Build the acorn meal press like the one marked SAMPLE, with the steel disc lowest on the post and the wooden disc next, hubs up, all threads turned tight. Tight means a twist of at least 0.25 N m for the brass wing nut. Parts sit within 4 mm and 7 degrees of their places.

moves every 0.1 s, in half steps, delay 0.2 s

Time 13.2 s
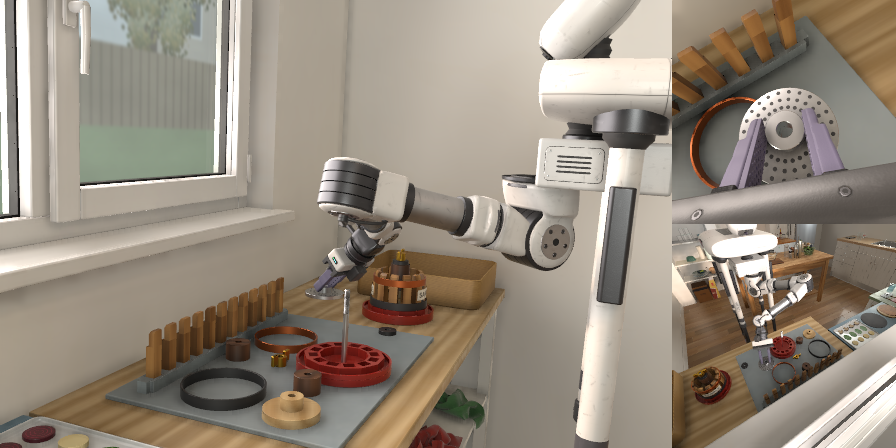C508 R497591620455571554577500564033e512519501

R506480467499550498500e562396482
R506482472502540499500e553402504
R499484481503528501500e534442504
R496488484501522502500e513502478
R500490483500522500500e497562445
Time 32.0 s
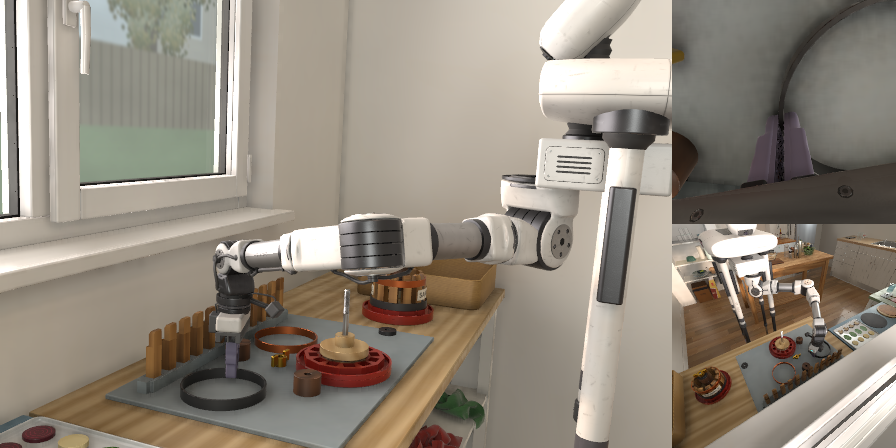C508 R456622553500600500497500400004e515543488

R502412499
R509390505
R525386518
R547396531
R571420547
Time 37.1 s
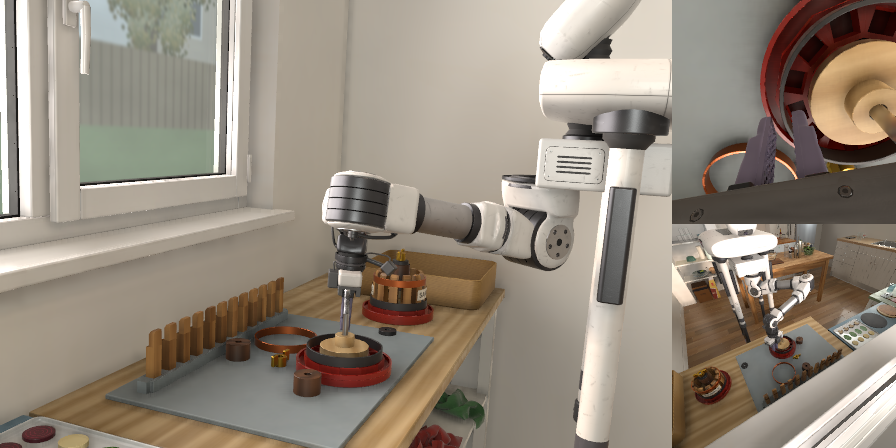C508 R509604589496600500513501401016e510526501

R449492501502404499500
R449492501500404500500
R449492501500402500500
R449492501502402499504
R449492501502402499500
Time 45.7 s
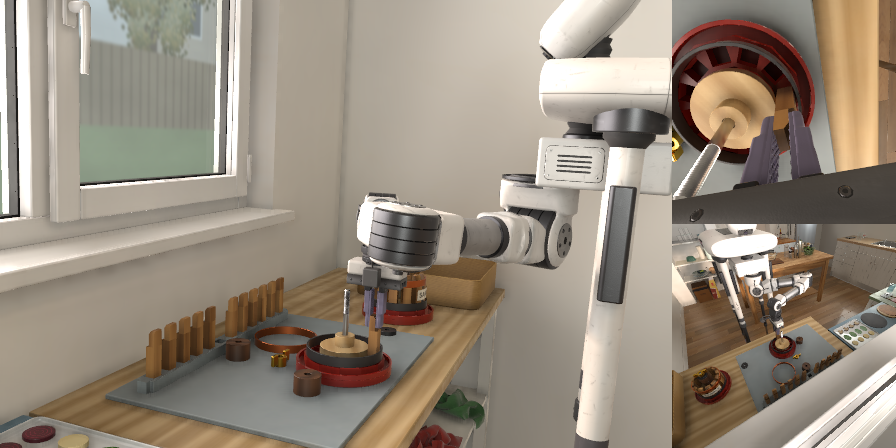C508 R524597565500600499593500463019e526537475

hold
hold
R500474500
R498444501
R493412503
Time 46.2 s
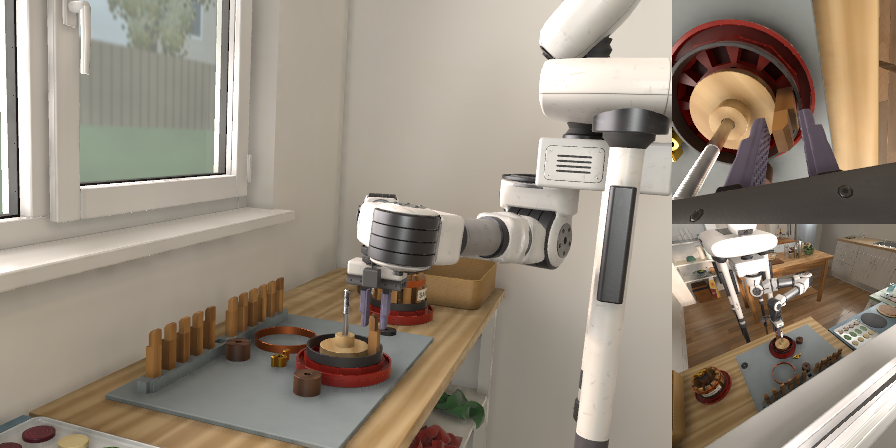C508 R524597565500600500593500463028e526536475

R482398509
R451414524
R417446540
R397486550
R390516553
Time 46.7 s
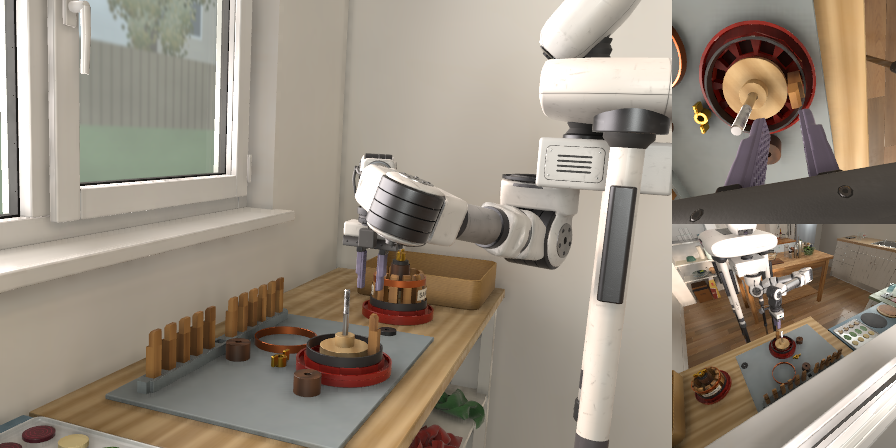C508 R517575568500600500593500463028e523525481

R387532552
R387534552
R388534554e459528568
R386534554
R385536553
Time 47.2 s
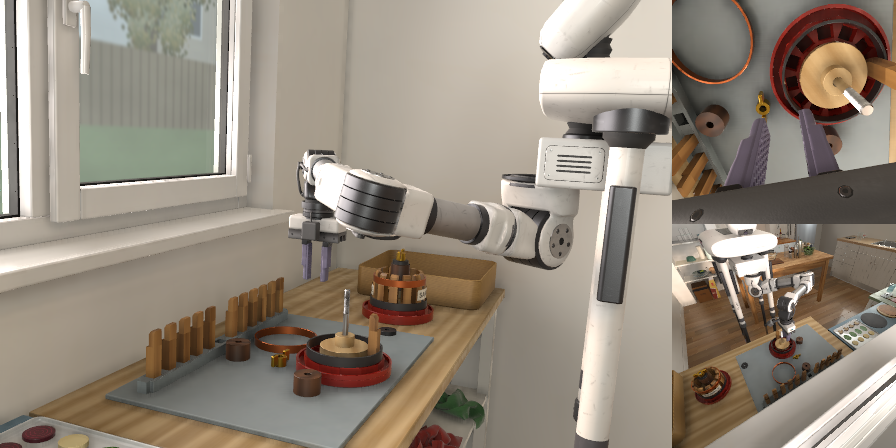C508 R488580582501600499593499463028e511529499

R387534552
R391534550
R396532548
R419526539501500502500
R442518528
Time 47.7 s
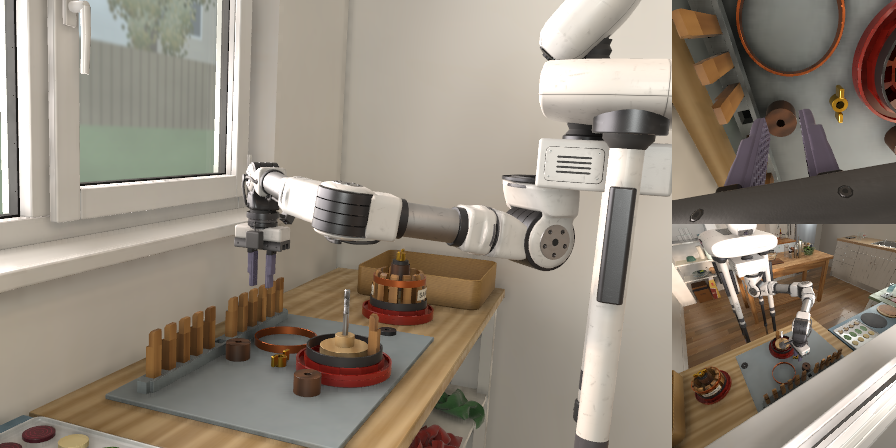C508 R458588596501600499593499463028e503535521

R468510513
hold
hold
hold
R500524500
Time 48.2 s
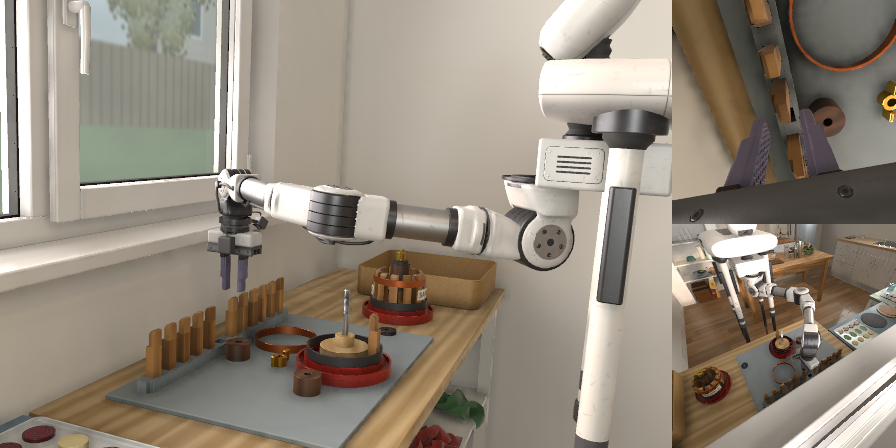C508 R448591601500600500593500463028e502536529

R500544500500498500493
R500550500
R500542500
R501524502
hold
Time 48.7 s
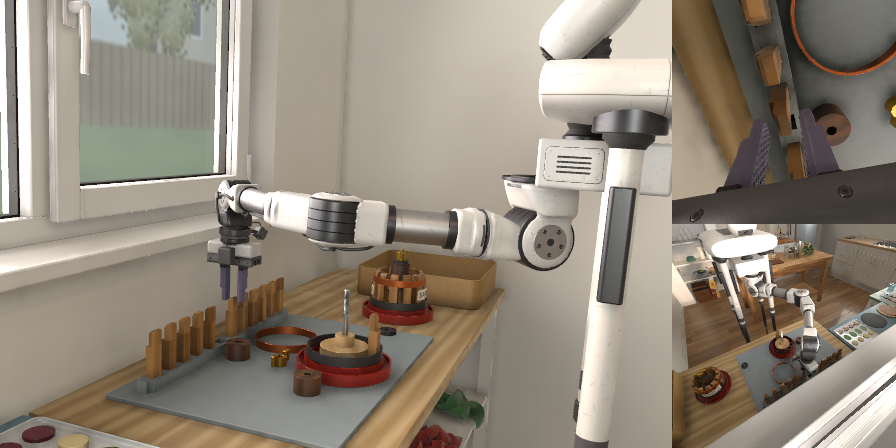C508 R448600600500600500593500464023e502541529

R500500500
R500500500500500500479
R500500500
hold
hold
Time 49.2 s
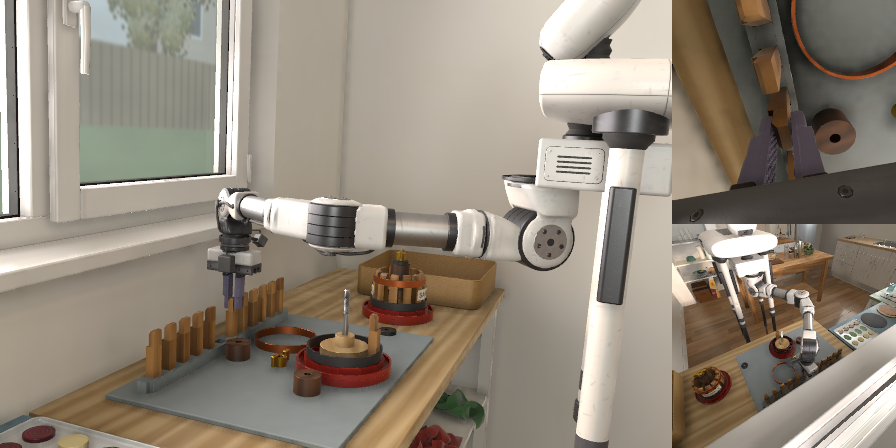C508 R448602601500600500593500464011e502541529

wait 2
R500476500
R502448499500498500500
R512416493500486500500
R527404482500470500500
R554416468500444500500
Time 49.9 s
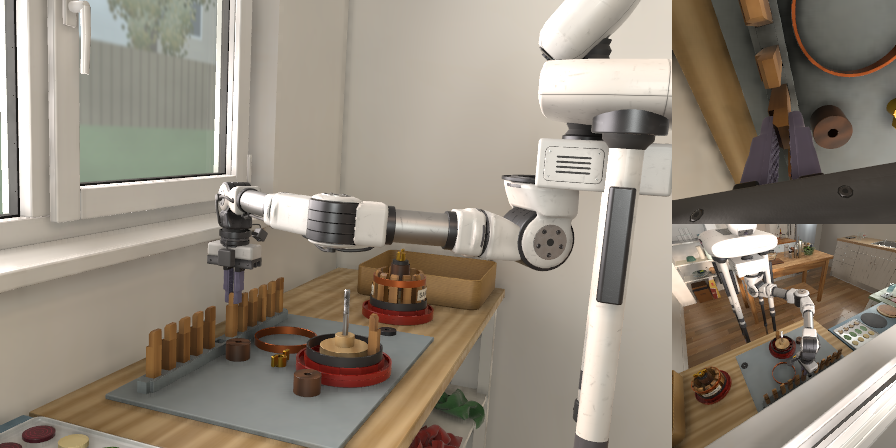C508 R448594600500600500594500465011e502536528

R576438454500422500500
R587452448502410499500
R590456446501406497500
R590458446501404497500
R590458446499404498500e540462428
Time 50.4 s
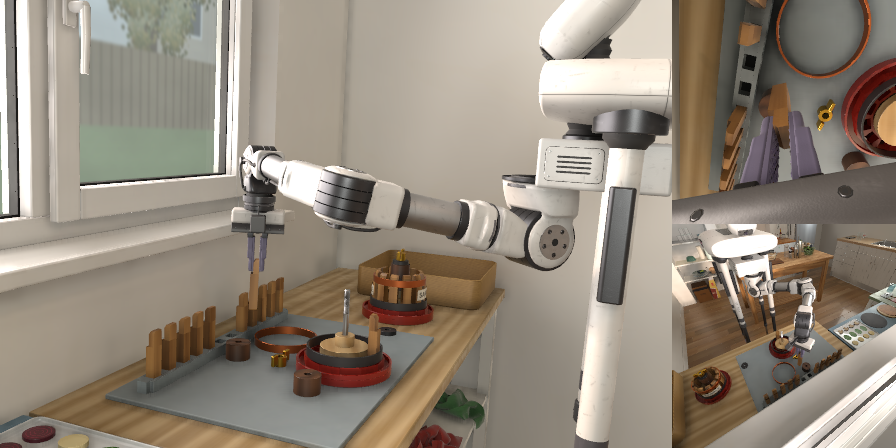C508 R466576590499600500596501527011e508524509

R590458446499404498500
R589458447501406497500
R589456447501406497500
R590458446499404498500e556462441
R591458448499404498500e554476442
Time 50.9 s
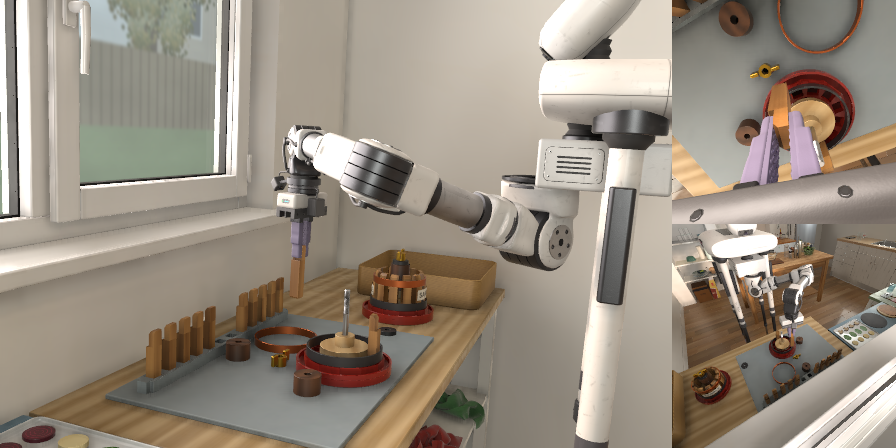C508 R490564576499600500541500591011e521512490

R589462449501406497500e555488443
R587476448499408498500e556492445
R581502450499412498500e563488447
R559550463499436498500e532524457
R533594480501464497500e501558470
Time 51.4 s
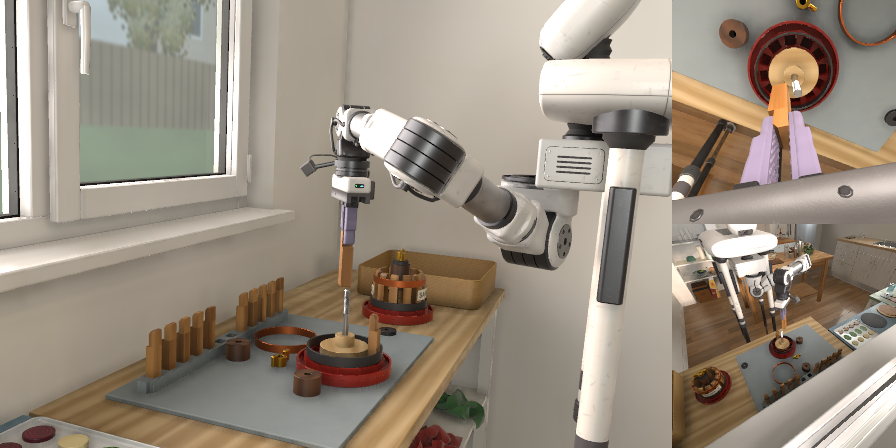C508 R513556562499600499458501591011e537508475

R510616494501486497500e485562484
R502612499e484550493
R503588501
R501558502
R500530500
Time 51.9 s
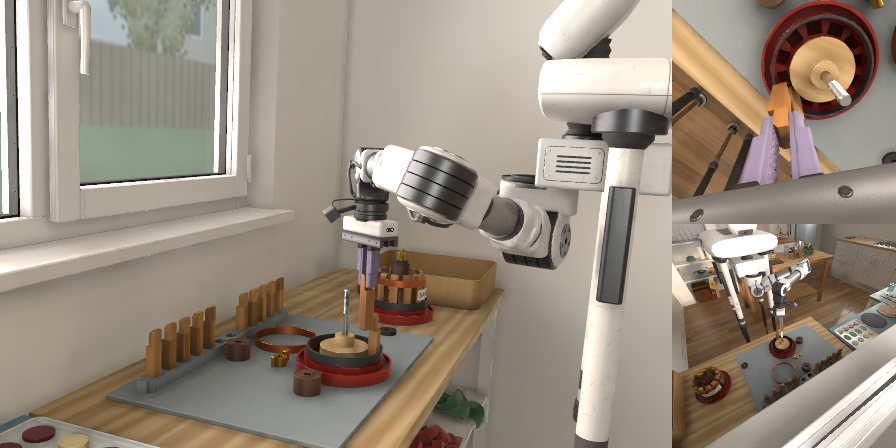C508 R520581559501600499437501578011e535521471

hold
hold
hold
hold
R500518500
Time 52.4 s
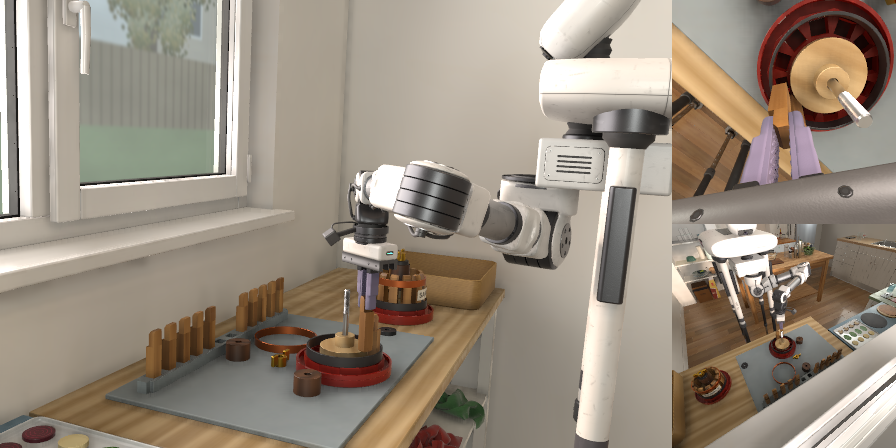C508 R520586559501600499438501578011e534522471

R500534500501500502500
R501540502
R500536500
R500532500
R500528500
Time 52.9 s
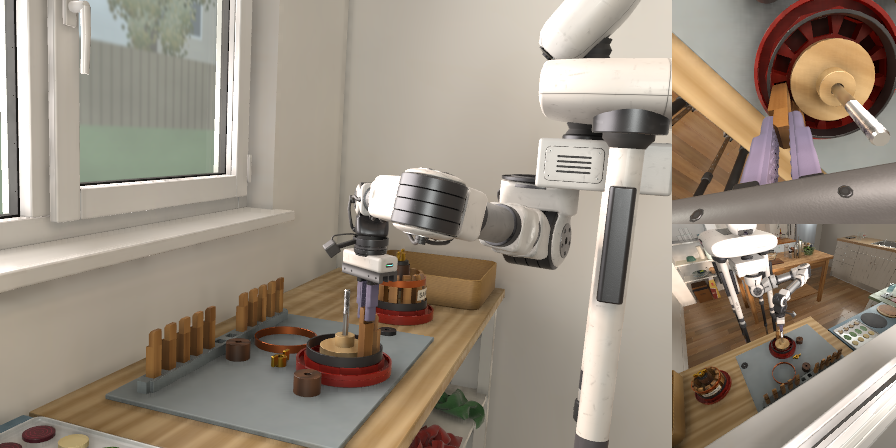C508 R520593559500600500438500578011e533525471

R500516500
R500506500
hold
hold
R500500500
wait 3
R500500500500500500517
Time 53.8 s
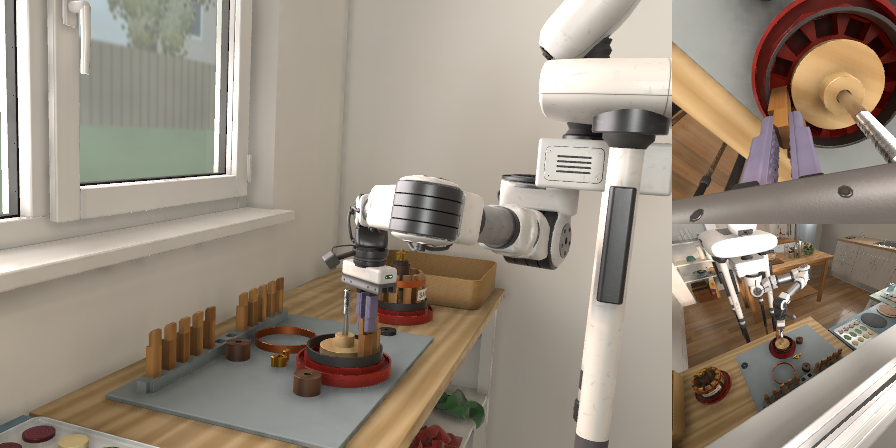C508 R520597559500600500438500578011e533527471

hold
hold
hold
hold
hold
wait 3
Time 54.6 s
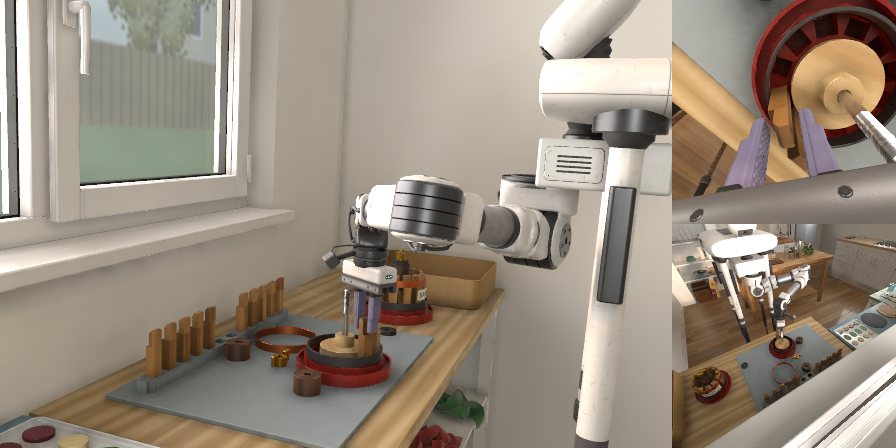C508 R520597559500600500438500578028e533527471

hold
R500476500
R500448500
R498416501
R486402503500498500500
R450428514500490500500
R410470523499482498500
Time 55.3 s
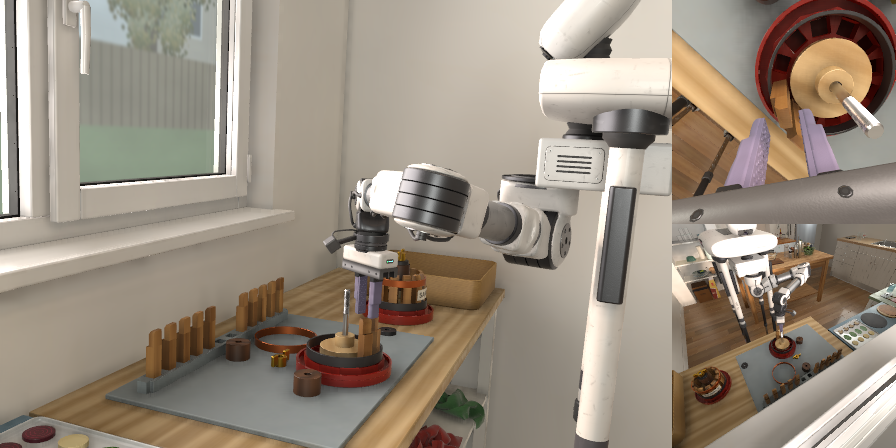C508 R519584559500600500437500578028e535519471

R387504530499480498500e450506546
R381520531500478500500e447516550
R381526531501478502500e447522551
R381526531501478502500
R379526531501478502500
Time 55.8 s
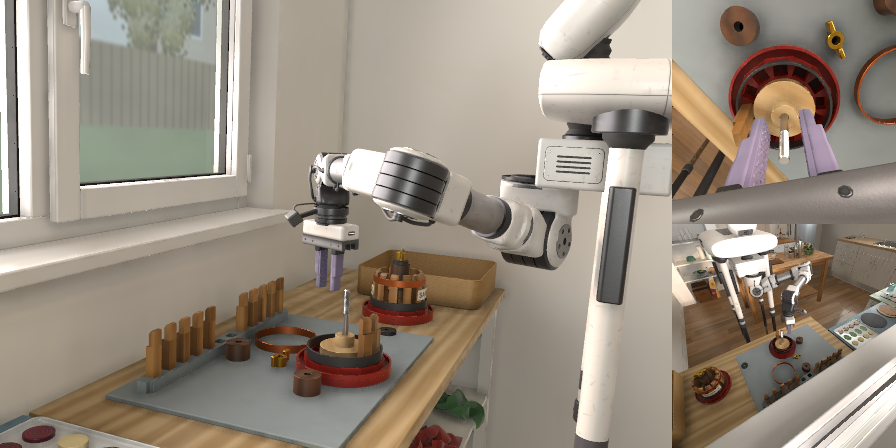C508 R494580565501600500425501567028e523520483

R379526531501478502500
R379526531501478502500
R381526531499478503500
R385526529499478503500
R391526529501480502500
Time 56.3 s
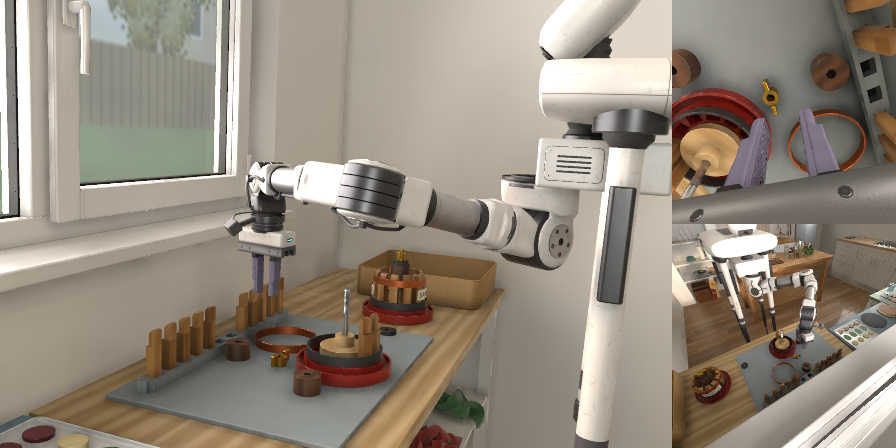C508 R462587573501600500414501550028e511525501

R414520522501484502500
R441514515499488503500
R471508507
R490504502
hold
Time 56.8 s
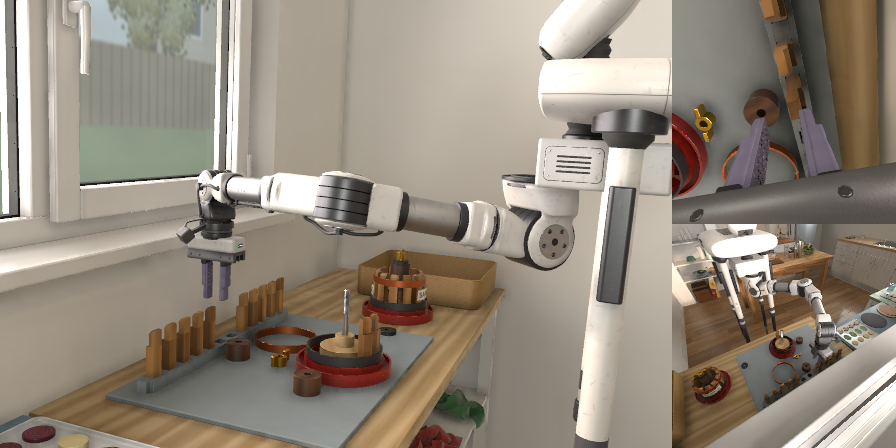C508 R440591579501600500407501537028e504530517

hold
R498522501
R498542501500500500493
R498550501
R500540500
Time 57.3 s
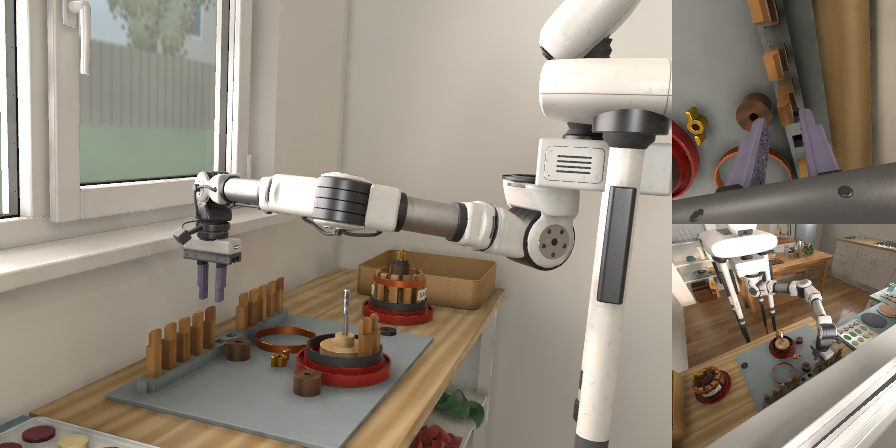C508 R440595579500600500407500537028e504532517

R500524500
hold
hold
R500498500501500502479
hold
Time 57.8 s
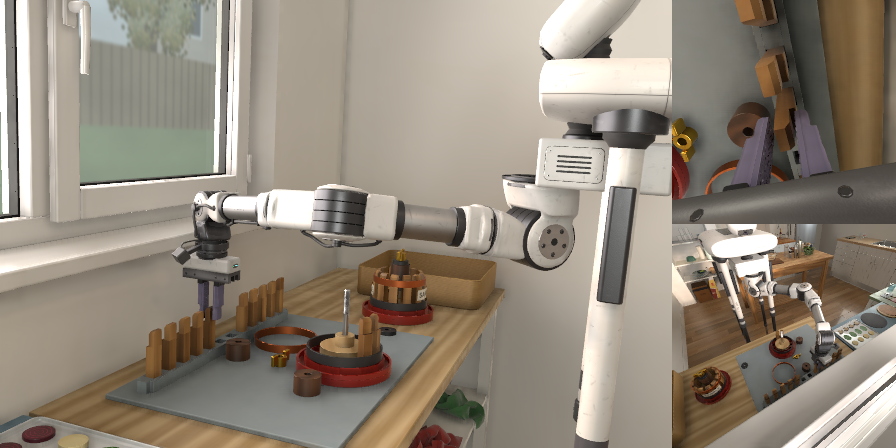C508 R440602579500600500407500537021e504535517

R500500500500500500500
R500500500
hold
hold
R500474500
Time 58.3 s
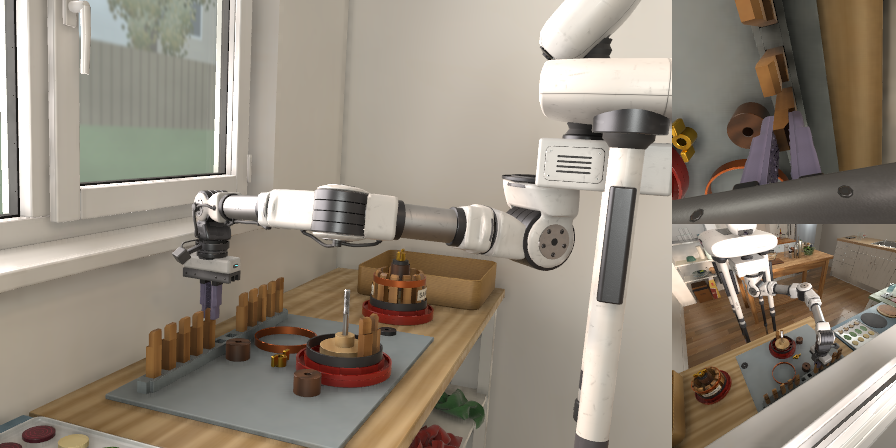C508 R440602579500600500407500537011e504535517

R502446499500502500500
R516418498500514500500
R533406497500530500500
R564416494500556500500
R592438493499578498500e525472440
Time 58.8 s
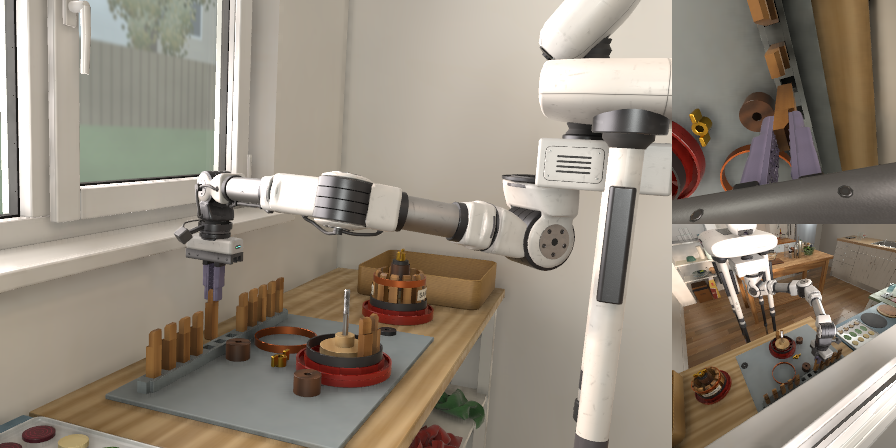C508 R443586579499600500412499547011e506527514

R604454490499590498500
R607458492499594498500
R608458491499594498500
R608458491499594498500
R608458491499596498500
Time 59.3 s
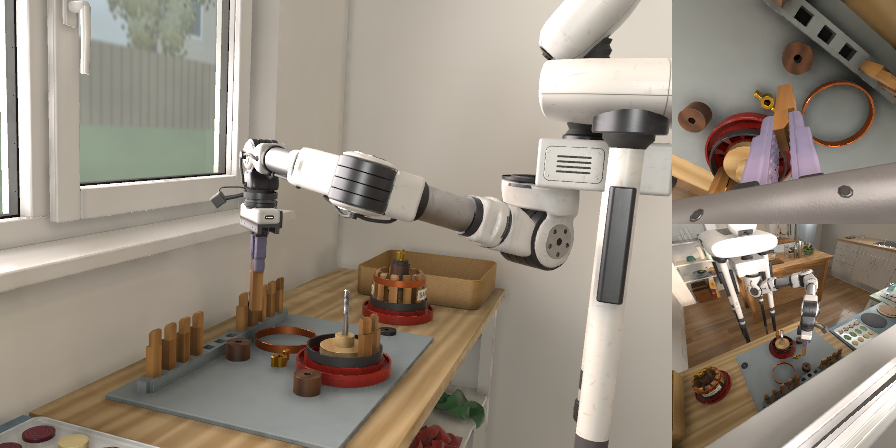C508 R469572577499600500472500596011e513520499

R608458491499596498500
R608458491501594497500e517508467
R608458491501594497500
R607458492499594498500e521486477
R607462492499594498500e521478483
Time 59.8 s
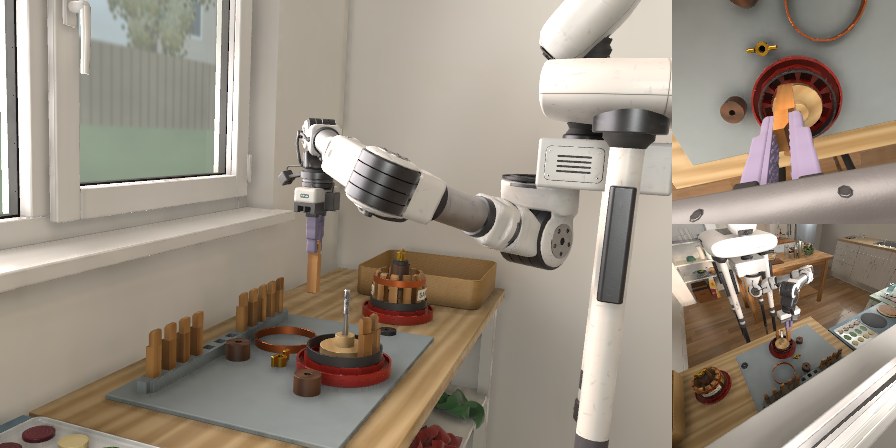C508 R498561574500600501555500583011e519520489

R607476493499594498500e517486483
R598502493499588498500e513494484
R569552494499562498500e503518486
R538596498501534497500
R515616500501514497500
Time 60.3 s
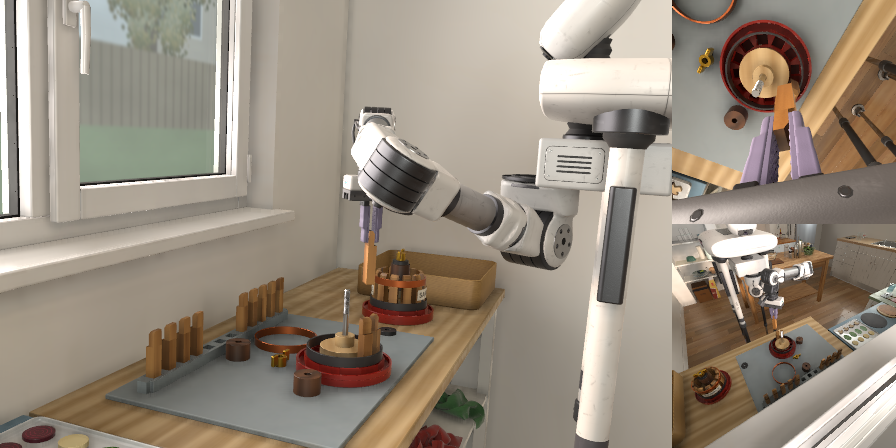C508 R523560572500600500598500521011e523517484

R504612500
R503588501
R500560500
R500530500
hold
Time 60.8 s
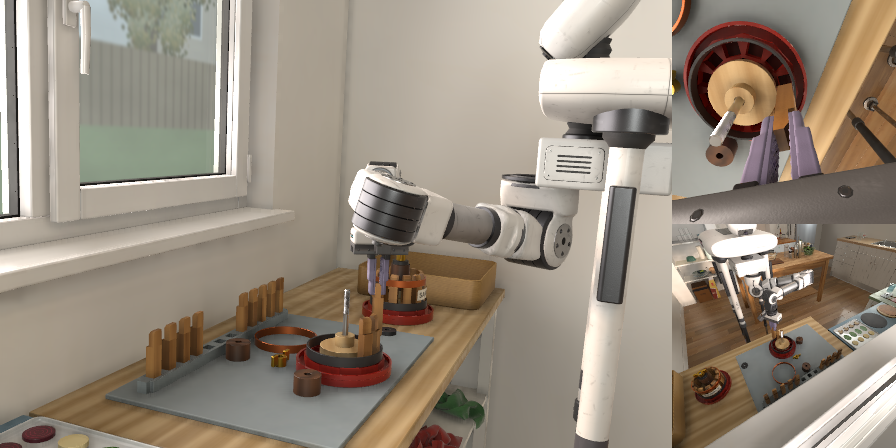C508 R525585572501600500599499515011e521530483

hold
hold
R498518501500502500500
R498534501501502502500
R500538500
R500534500
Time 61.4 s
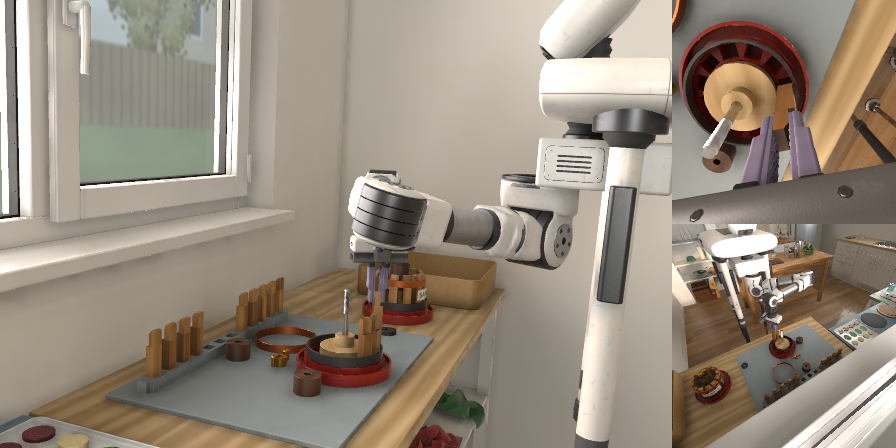C508 R525589572501600500599499515011e520532483

R500532500
R500528500
R500518500
hold
hold
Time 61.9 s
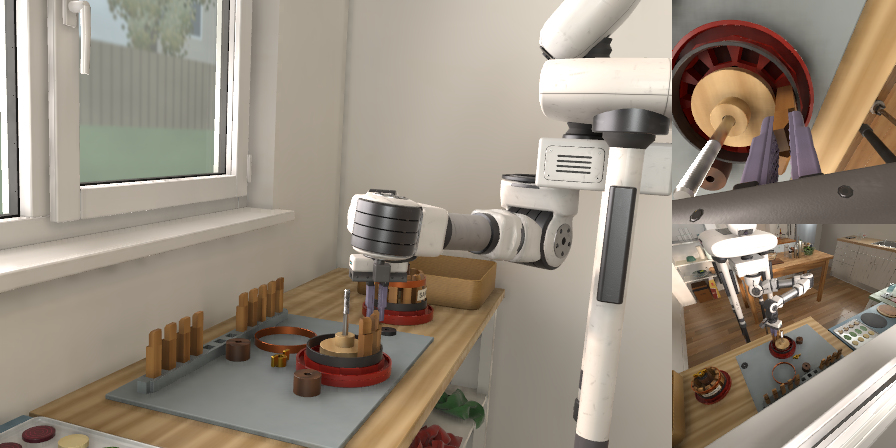C508 R525597572500600500599500515011e520535483

R500502500500500500517
hold
hold
hold
hold
hold
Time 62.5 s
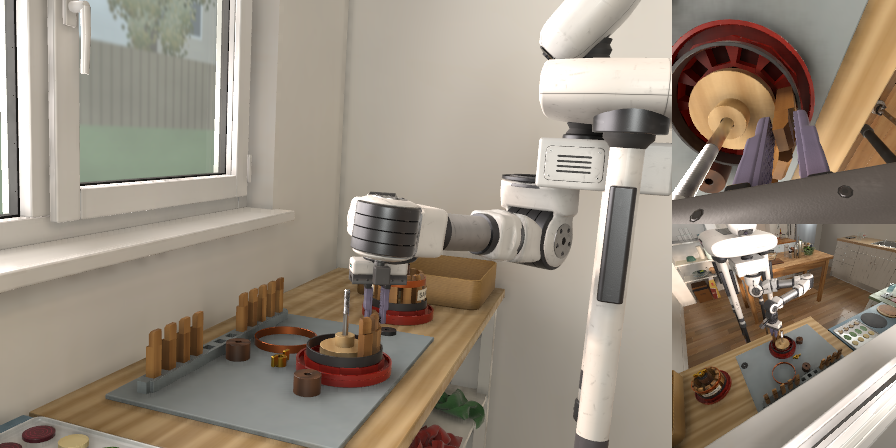C508 R525598572500600500599500514028e520535483

hold
hold
hold
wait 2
R500474500
R500446500
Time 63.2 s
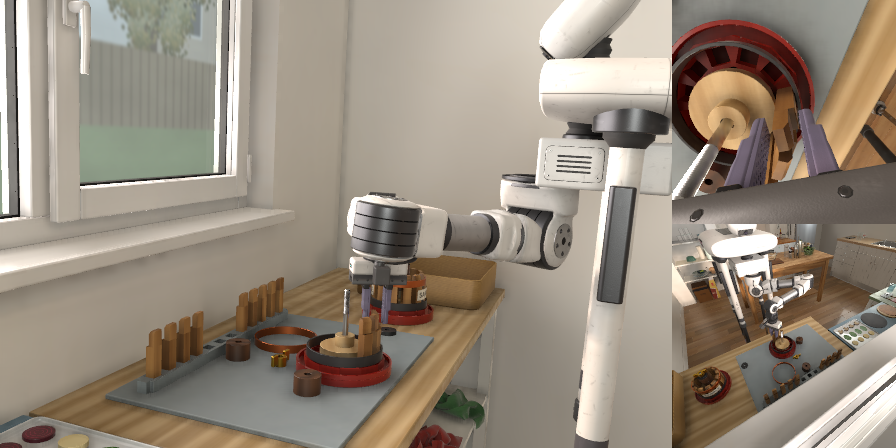C508 R525598572500600500599500515028e520535483

R496414501
R488402507500502500500
R454430525500510500500
R417470546499518498500e466500548
R398504556499522498500e456518563
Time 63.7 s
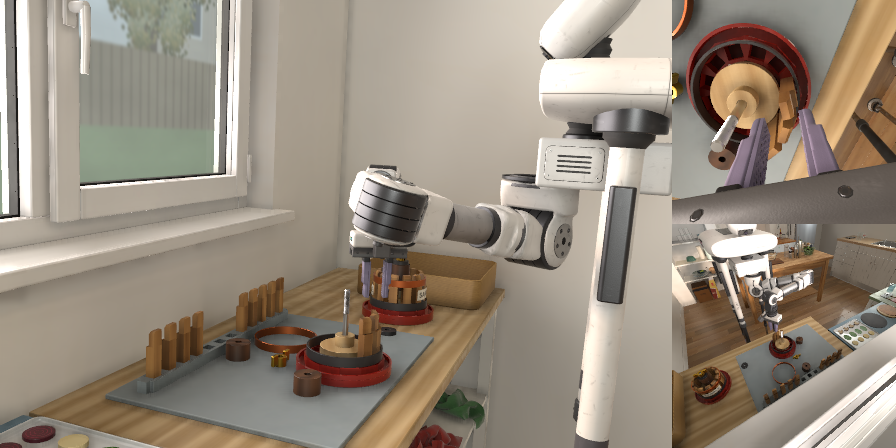C508 R523579574499600501599500513028e520526485

R392520559500522500500
R391524557499522503500
R392526559499522503500
R390528559501522502500
R390528559501522502500
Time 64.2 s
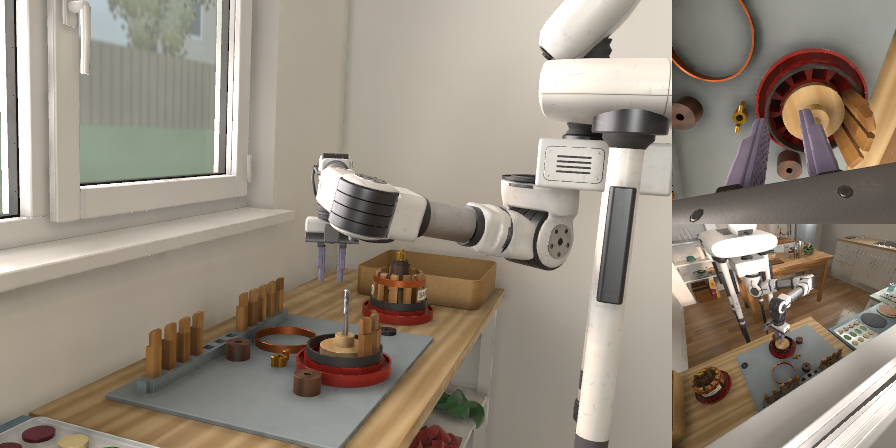C508 R496581588501600500600499494028e509530502

R392526559501522502500
R392526559501522502500
R393526556499522503500
R401526553499522503500
R424520541501516502500
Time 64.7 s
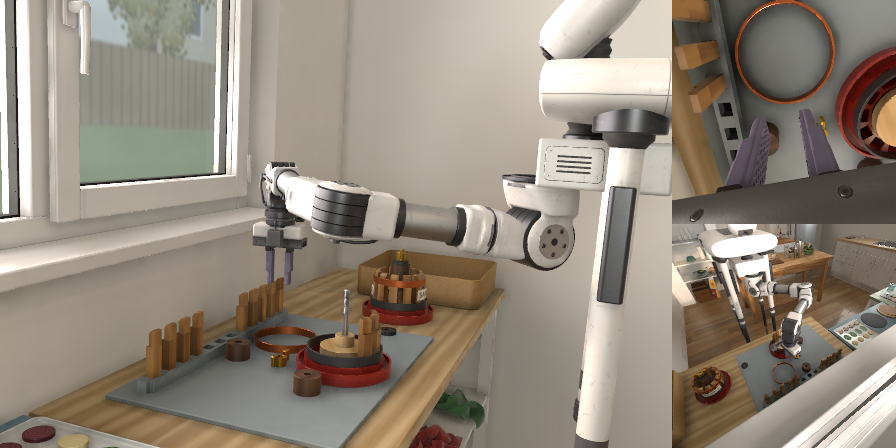C508 R467588603501600500597499474028e502535524

R447514528501510502500
R471508514501506504500
hold
hold
hold
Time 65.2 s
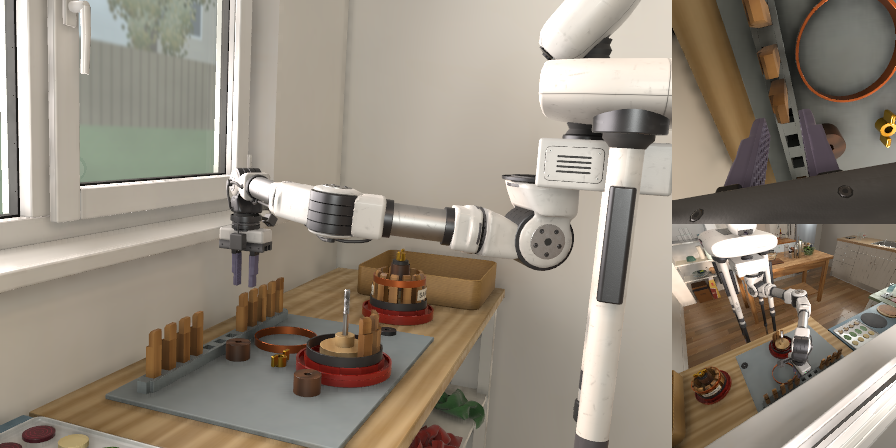C508 R452591611500600500593500463028e501537536

R500522500
R500544500498500501493
R500550500
R501540502
R500524500
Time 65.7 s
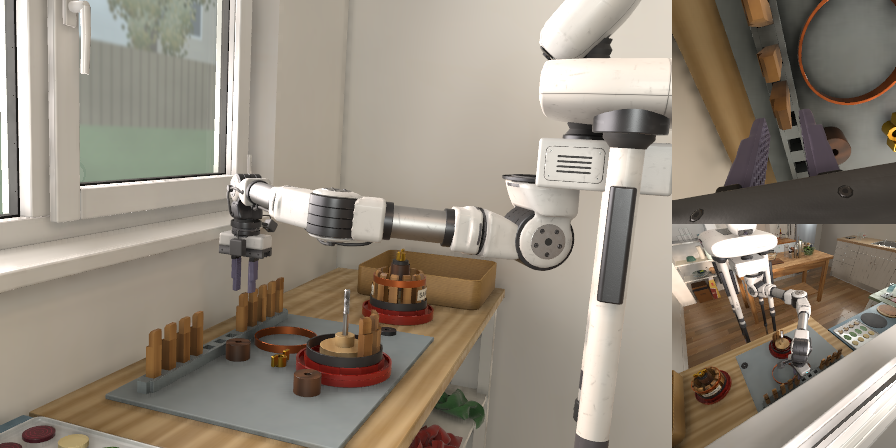C508 R452597611500600500593500463028e501540536

hold
hold
R500500500500498500479
hold
hold
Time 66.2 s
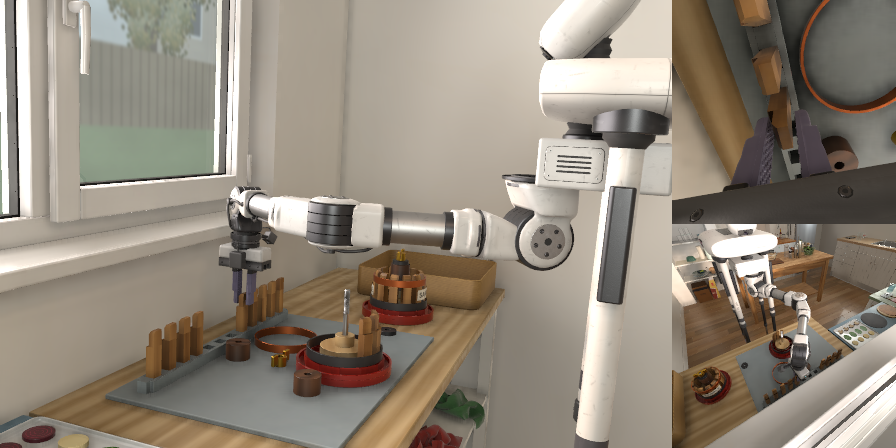C508 R452602611500600500593500463014e501541536

hold
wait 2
R500474500
R503446497502498499500
R516420485500486500500
R533414469500468500500
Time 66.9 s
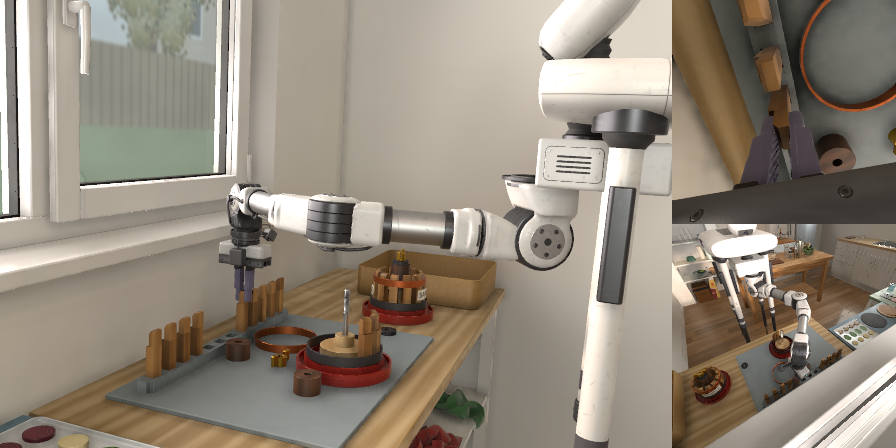C508 R452596611500600500593500464011e501539536

R556438447500442500500e510472423
R578470426499422498500
R589490415499412498500
R592494413501408497500
R592494413501408497500
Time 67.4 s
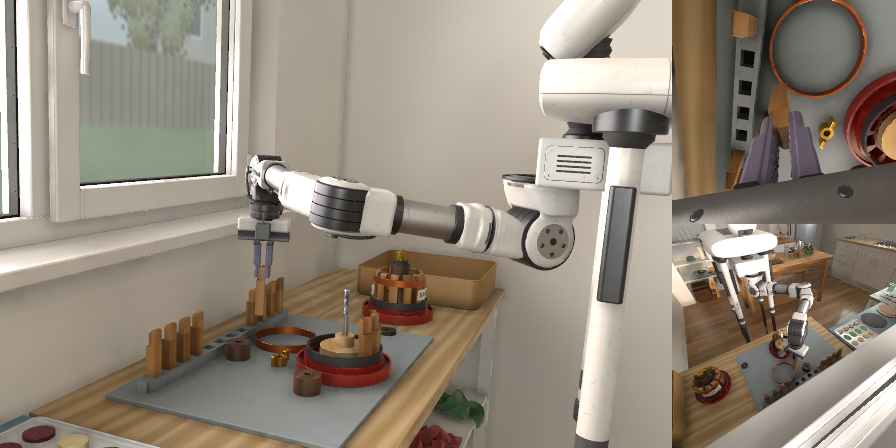C508 R468583596499600500598501519011e505531515

R592494413499408498500
R592494413499408498500
R593494415499408498500
R590494414499408498500
R589496417499410498500
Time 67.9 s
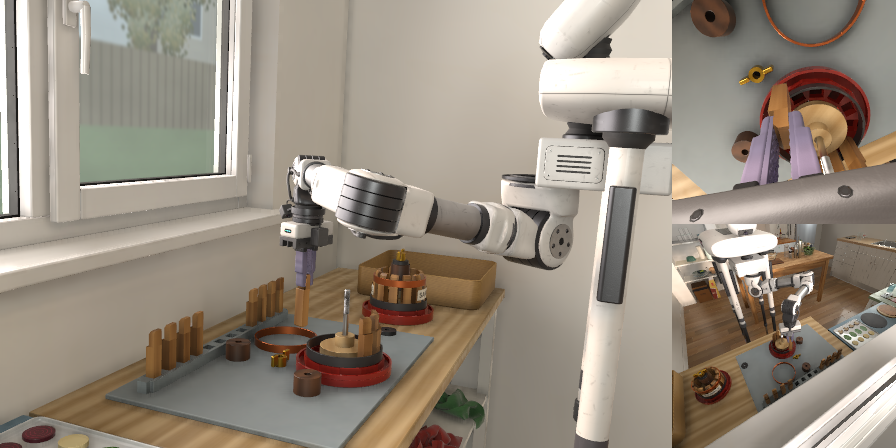C508 R493581574499600499551501586011e518526488

R582498424501418497500
R569506436501430497500
R543524461499456498500
R519536482499480498500e513518484
R505528496499494498500e499516496
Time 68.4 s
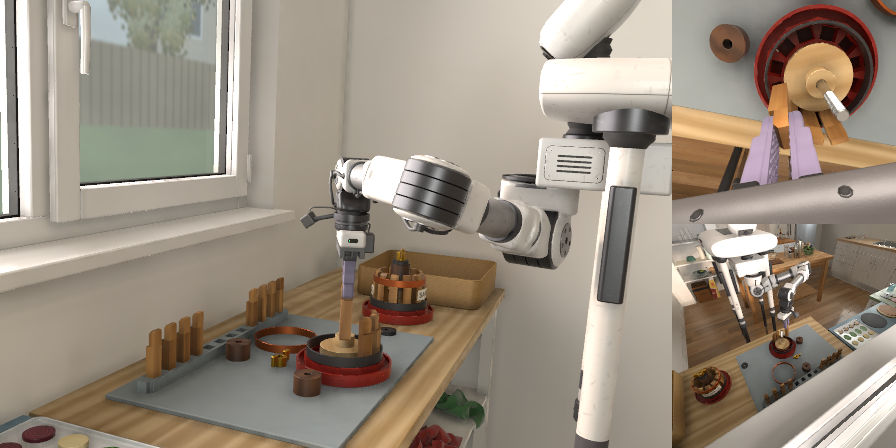C508 R512582556500600499488501599011e536521470

hold
hold
hold
R500518500
R500536500503500501500
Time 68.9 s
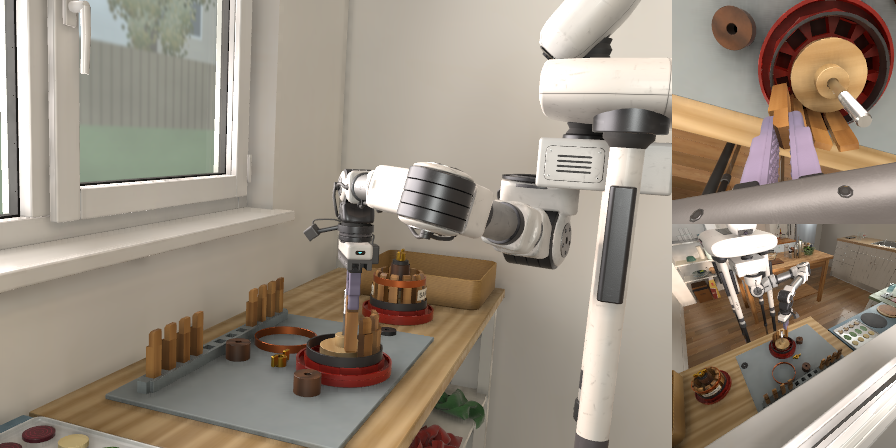C508 R513586555501600499485501599011e535523469

R502540499
R500534500
R500532500
R501530502
R500518500
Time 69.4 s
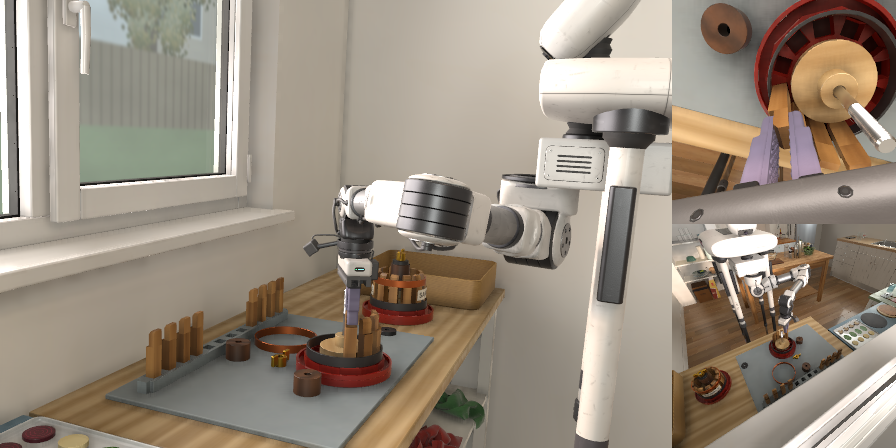C508 R513595555501600500485500599011e535527469

hold
hold
hold
R500500500500500500517
hold
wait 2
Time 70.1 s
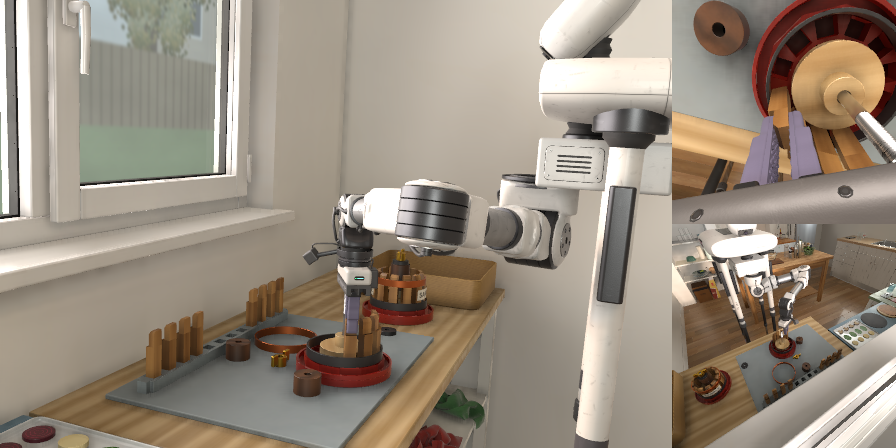C508 R513597555501600500485500599011e534528469

hold
hold
hold
hold
hold
